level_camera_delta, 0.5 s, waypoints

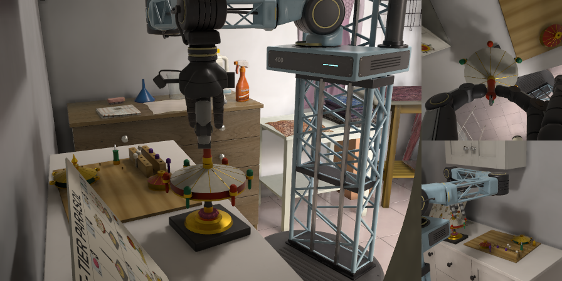R -17 272 850, 0 100 0, 1 0 100, 14, tips 0 -21 158, 30 125 157, 0 16 161, -30 122 160. Base. Camera 1283, -1 30 95, 100 2 0

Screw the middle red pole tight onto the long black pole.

R501500499500586500486t500506497i500488510m500491495r500489509 B500500500
